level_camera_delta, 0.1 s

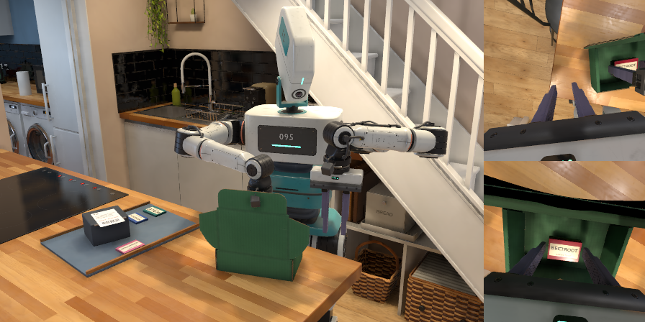R 37 646 1174, 0 100 0, -95 0 31, 88. L 235 547 1116, 0 100 0, -95 0 32, 36. Base. Camera 1608, -1 30 95, 100 2 0

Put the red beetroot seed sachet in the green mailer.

R500499500500500500502 L500500500 B500500500
